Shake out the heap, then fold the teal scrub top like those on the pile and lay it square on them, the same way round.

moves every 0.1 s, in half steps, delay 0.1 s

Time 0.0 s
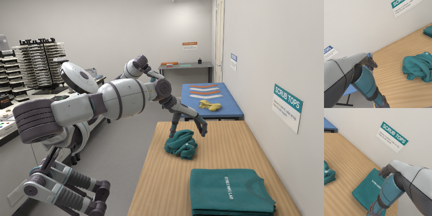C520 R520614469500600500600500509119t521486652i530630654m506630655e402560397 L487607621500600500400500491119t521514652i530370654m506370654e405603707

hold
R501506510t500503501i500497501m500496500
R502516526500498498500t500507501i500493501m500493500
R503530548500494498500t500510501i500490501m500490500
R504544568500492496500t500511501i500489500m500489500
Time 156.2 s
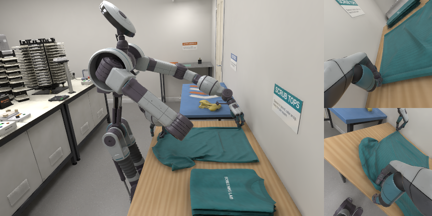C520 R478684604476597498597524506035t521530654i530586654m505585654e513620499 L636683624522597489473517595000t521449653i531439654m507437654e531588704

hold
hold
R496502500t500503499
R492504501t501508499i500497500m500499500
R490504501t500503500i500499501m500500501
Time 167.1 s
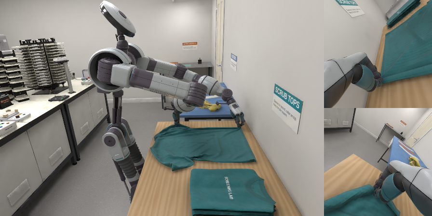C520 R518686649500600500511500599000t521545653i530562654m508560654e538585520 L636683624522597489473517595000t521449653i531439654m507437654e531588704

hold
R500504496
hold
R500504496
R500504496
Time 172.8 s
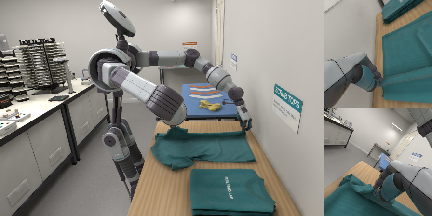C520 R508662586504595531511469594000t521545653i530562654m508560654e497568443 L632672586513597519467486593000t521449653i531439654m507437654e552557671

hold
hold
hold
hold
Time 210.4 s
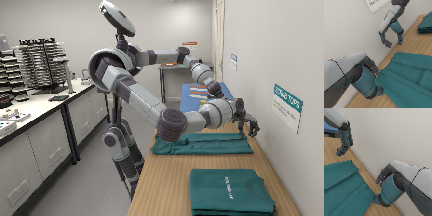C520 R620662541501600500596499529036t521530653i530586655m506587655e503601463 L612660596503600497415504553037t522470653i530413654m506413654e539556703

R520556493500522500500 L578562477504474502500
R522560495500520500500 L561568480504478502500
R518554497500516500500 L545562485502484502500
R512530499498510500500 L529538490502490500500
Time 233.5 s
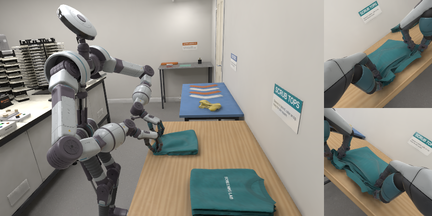C520 R477685555525597502596475510007t522540654i530565655m506570655e387618448 L481685606523597493408524530005t522458654i530433655m505432656e457591723

Rt501519494i499487495m501491497 Lt501479493i499513494m501507496
Rt503531487i498478490m501487494 Lt503466487i499520490m501512494
Rt504537484i498474487m501486493 Lt504462483i499524488m501514493
Rm501488494
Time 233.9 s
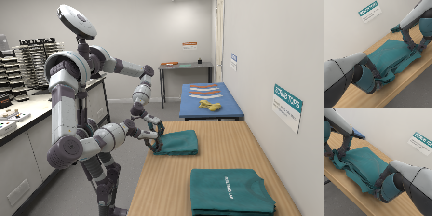C520 R478685555525597502596475510001t522543653i531564655m506566654e387618448 L481685606523597493408524530000t522454653i529434655m506435654e458591723

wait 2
Rm500489495
hold
R500502498i498473488 L502500502
R502494498i498473487 L504492502e502488502
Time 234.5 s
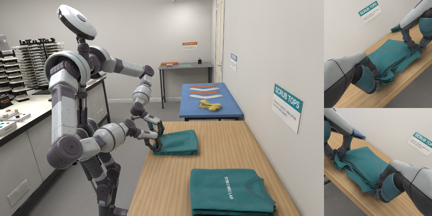C520 R477685555525597503596475510000t522544653i530564655m506565654e386618448 L481685606523597493408524531000t522454653i529434655m506436653e458591723

R504484498m501488494 L506480502e504482504
R504474498t503537484i498473487 L506470500e504478506
R504470498500500502500i497473487 L504466500500500502500e503480508
R506462498500500502500m500490495 L506462498500500502500e505476508
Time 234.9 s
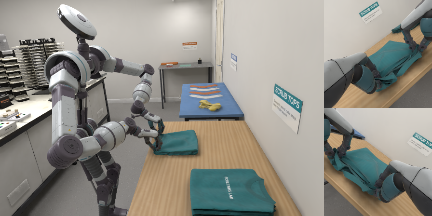C520 R478681554524597502597476510000t522544653i530564655m507563653e387617448 L482681606523597493408524530000t522454653i529434655m506437653e458588724

R506464498500500506500 L510464501502500504500e506472506
R508464499500500506500 L510464501502500506500e506470504
R510464499500500506500m500490495 L512464501502500506500
R506468498499500508500 L510468501504500506500
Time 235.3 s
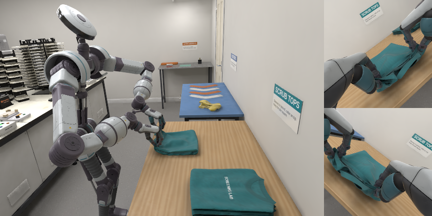C520 R479673554521598502597478510000t522545653i531564655m507563653e390614446 L484673606520598493407521530000t522454653i529434655m506437653e459583725

R506470496 L508472501502500506500
R504476498500500506500 L504478498502500504500
R502488498 L502488500
hold
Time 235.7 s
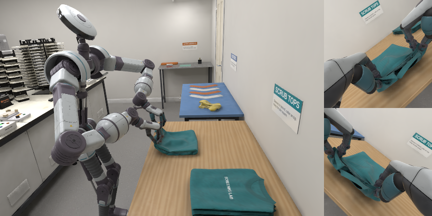C520 R480668554517598502598483510000t522545653i531564655m506562653e393612446 L485668606517598494406518531000t522454653i529434655m506437653e460579726

L502500500500500502500
hold
L500500500
hold
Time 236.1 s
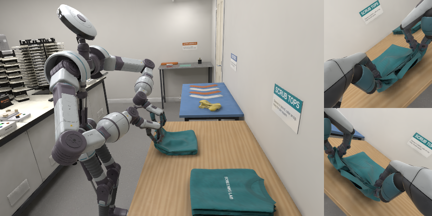C520 R481668554517599502598483510000t522545653i531564655m506562653e394611446 L485668606516599494406517531000t522454653i529434655m506437653e460578726

hold
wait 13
R502488500 L504490500
R506476498500500502500 L508476501502500502500e508478501
R512460497500500506500 L512460499502500504500e510464501
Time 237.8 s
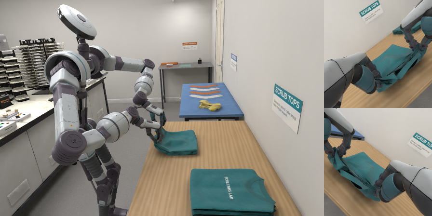C520 R481666554517599502598483510000t522545653i531564655m506562653e394611446 L486666606516599494406517531000t522454653i529434655m506437653e460578726

R514452497499500508500 L514450499504500506500e510456503
R516442497499500508500 L518444499503500508500e508454505
R514444497497500508500 L518444499503500508500e508454505
R514444497497500508500 L518446499501500508500e508456503
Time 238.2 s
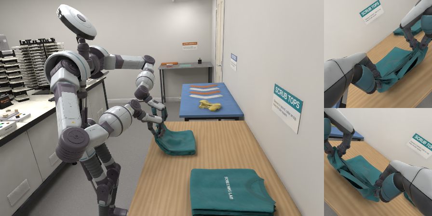C520 R483657553512599502599488510000t522545653i531564655m506562653e398607445 L488656606512599496406512531000t522454653i529434655m506437653e462570727

R516442497499500508500 L518442497501500508500e506454502
R514444497499500508500 L514444499503500508500e506456502
R510442497499500508500 L510442499503500508500e504454500
R504442498499500510500 L504444500503500508500e504456502
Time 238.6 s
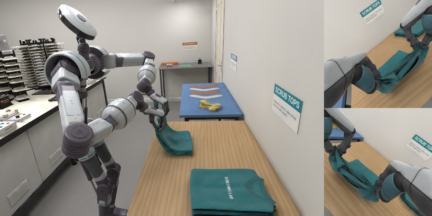C520 R486645553507600501599493510000t522545653i531564655m506562653e404603445 L492645606506600498405507531000t522454653i529434655m506437653e463561727

R502440500499500510500 L502442500503502508500e502456502
R500442502497500512500 L500442502505502510500e502456500
R502440500497500510500 L502440500505500510500e502456500
R502440500499500510500 L502440500503500510500e500456498
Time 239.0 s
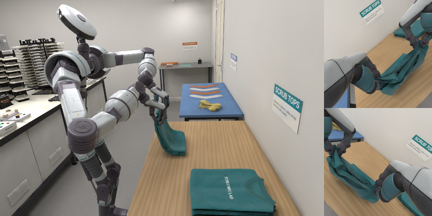C520 R486633553500600500599500510000t522545653i531564655m506562653e411598445 L492633606500600500405500532000t522454653i529434655m506437653e463552728

R500442498499500512500 L500444500503500510500e500458500
R500442498499500512500 L500444502503500510500e498458502
R500440500497500510500 L498442502503500510500
R494442502499500510500 L494442502503500508500
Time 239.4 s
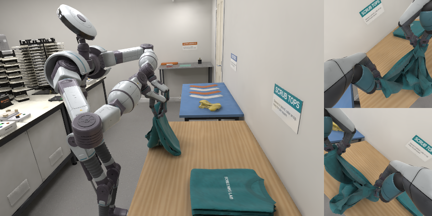C520 R486621552493600499599507510000t522545653i531564655m506562653e417593446 L491622606493600502405493531000t522454653i529434655m506437653e463544728

R488444503499500508500 L490444501503500508500
R486444501499500508500 L486444501503500508500
R486444501497500508500 L486444501504500506500e496462498
R486444501497500508500 L484444501504500506500e496460498
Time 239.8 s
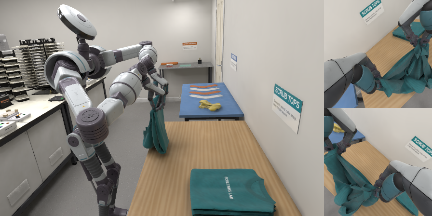C520 R483610553488599499599512510000t522545653i531564655m506562653e422588447 L489610607488599504406487531000t522454653i529434655m506437653e462537728

R486444503499500508500 L486444501503500508500e496462496
R486444503499500510500e528464506 L486446503503500508500e494468500
R488444503499500510500e526450502 L488446501503500508500e494470500
R490452501e520446497 L490454501e494474500
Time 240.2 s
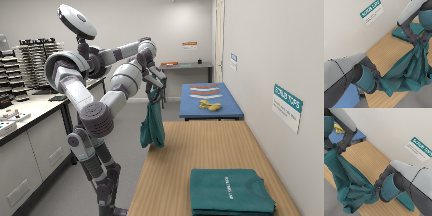C520 R480599553482598498598518510000t522545653i531564655m506562653e428583449 L486599607483598505407482531000t522454653i529434655m506437653e461530728

R492468501500500506500e512458495 L492468501502500504500
R494484500 L494484502
L498492500
L500500500500500502500
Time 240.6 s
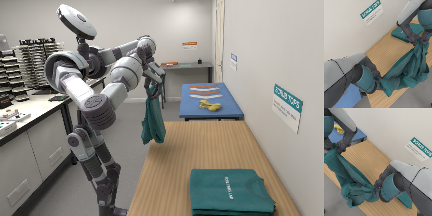C520 R478593553479598498597521510000t522545653i531564655m506562653e431574448 L484593607481598506407480531000t522454653i529434655m506437653e460526728

hold
hold
R500498500
hold
